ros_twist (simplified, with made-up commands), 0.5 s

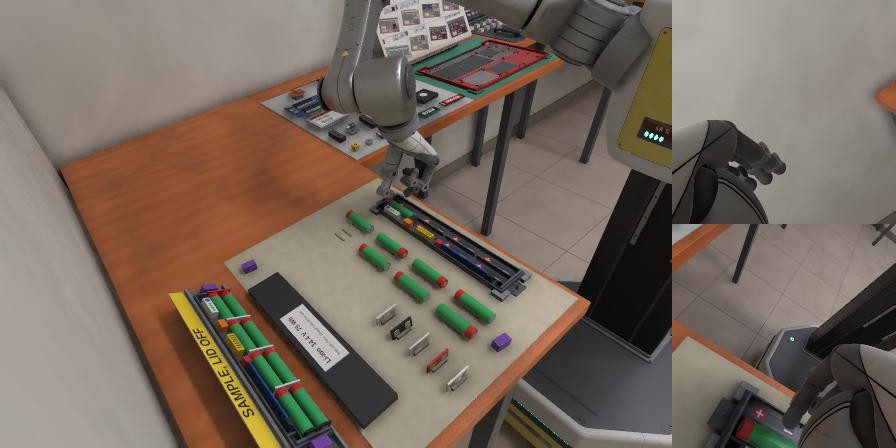R 495 -311 50, 34 -2 -94, -94 9 -34, 14, tips 16 30 122, 18 75 124, 7 46 74, -11 46 65. L 624 298 307, 0 0 -100, -100 0 0, 104, tips 9 10 133, 25 -112 135, 6 -113 135, -11 -113 131. Base. Camera 930 140 530, -41 -64 -65, -79 61 -10

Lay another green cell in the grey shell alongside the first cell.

right_twist: {linear: {x: 0.128, y: -0.041, z: 0.011}, angular: {x: 0.03, y: 0.61, z: 0.04}}
right_gripper: {position: 0.014}
right_thumb: {thumb_x: 0.000, thumb_y: 0.000, thumb_z: 0.000}
right_index: {index_x: 0.001, index_y: -0.003, index_z: 0.000}
right_middle: {middle_x: 0.000, middle_y: 0.002, middle_z: 0.007}
right_ring: {ring_x: 0.002, ring_y: -0.004, ring_z: 0.010}
left_twist: {linear: {x: 0.002, y: 0.001, z: -0.001}, angular: {x: 0.00, y: 0.00, z: 0.00}}
left_gripper: {position: 0.104}
left_thumb: {thumb_x: 0.000, thumb_y: 0.000, thumb_z: 0.000}
left_index: {index_x: 0.000, index_y: 0.000, index_z: 0.000}
left_middle: {middle_x: 0.000, middle_y: 0.000, middle_z: 0.000}
left_ring: {ring_x: 0.000, ring_y: 0.000, ring_z: 0.000}
cmd_vel: {linear: {x: 0.000, y: 0.000}, angular: {z: 0.000}}
